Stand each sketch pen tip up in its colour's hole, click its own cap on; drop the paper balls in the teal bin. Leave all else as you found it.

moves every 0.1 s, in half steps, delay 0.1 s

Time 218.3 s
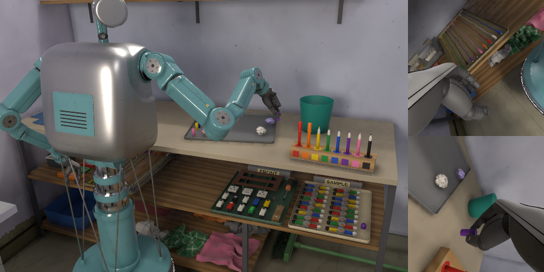C523 R572639632546586479542500591003t515532624i517556626m506545563e508623563 L330728658490597476462474411046t515484624i521423625m504423625e297623606

B498466519
B498455525
L502500501 B497447530
B497442532
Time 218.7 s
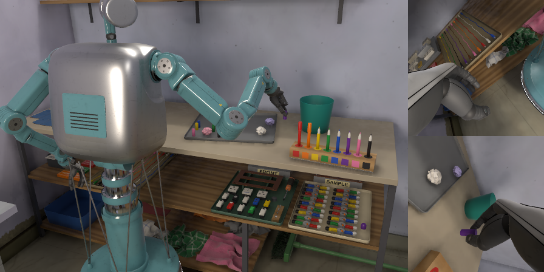C523 R583639636547586481537500593003t515532624i517556626m506545563e522623563 L339728648492597476467474409046t515484624i521423625m504423625e309623595

B497441533
B497443532
B497449529
B498458524
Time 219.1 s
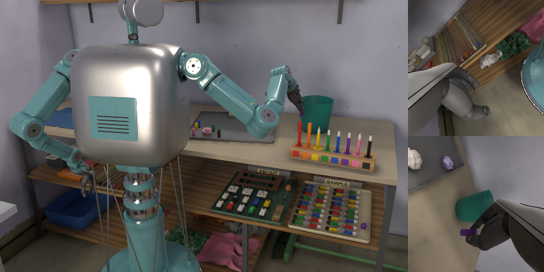C523 R602639643549586486527500596003t515532624i517556626m506545563e549623565 L359728631494597475476474406046t515484624i521423625m504423625e334623575

B498469518
B499481511
Rt502510497
hold
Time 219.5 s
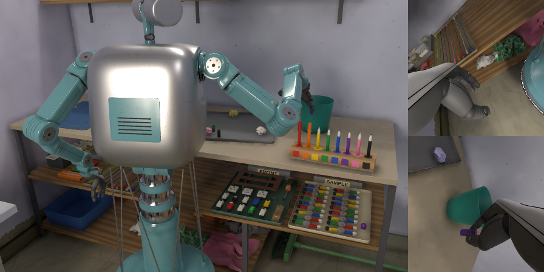C523 R613639649549586489522500598003t515532624i517556626m506545563e564623568 L371728623495597475482474405046t515484624i521423625m504423625e350623565

hold
hold
R503502499
hold
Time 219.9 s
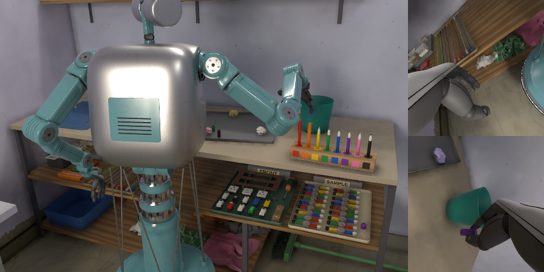C523 R612639649549586489522500598003t516533624i517557626m506545563e564623568 L370728623495597475481474405046t515484624i521423625m504423625e349623565

hold
R508496479
R514490457
R519486437
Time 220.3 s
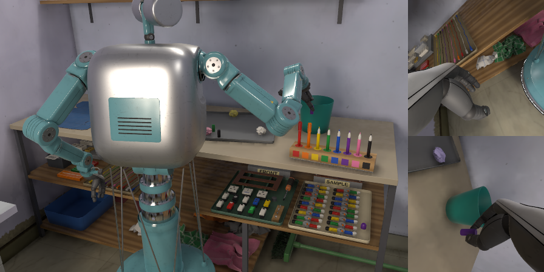C523 R613639648549586489522500598003t516533624i517557626m506545563e564623567 L370728623495597475481474405046t515484624i521423625m504423625e349623565

R525484424
R528484414500498500500
R529482408
R530480406500498500500
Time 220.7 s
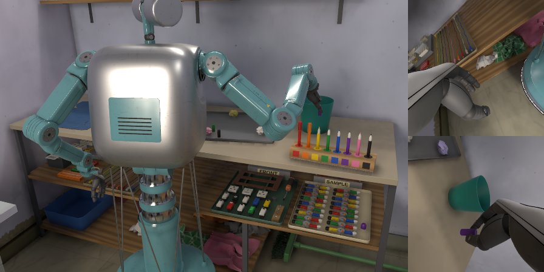C523 R619635629549586490520500598003t516533624i517557626m506545563e557624556 L370728623495597475481474405046t515484624i521423625m504423625e349623565

R529480408
R529482408499496502500
R530482406
R528484410498496499500
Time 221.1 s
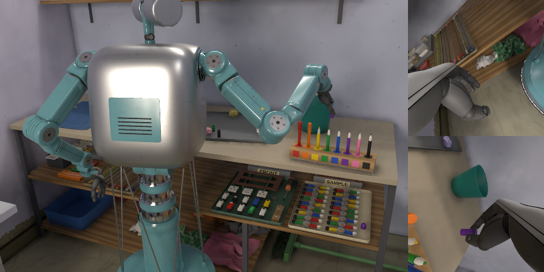C523 R625631609549587491518500598003t516533624i517557626m506545563e553622548 L370728623495597475481474405046t515484624i521423625m504423625e349623565

R527486416498496499500
R525494424500496500500
R519504437
R513516459
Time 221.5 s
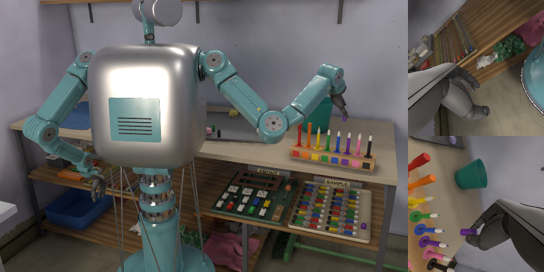C523 R630628593550587493515499599003t516533624i517557626m506545563e551621545 L370728623495597475481474405046t515484624i521423625m504423625e349623565

R508524479
R504520493
hold
hold
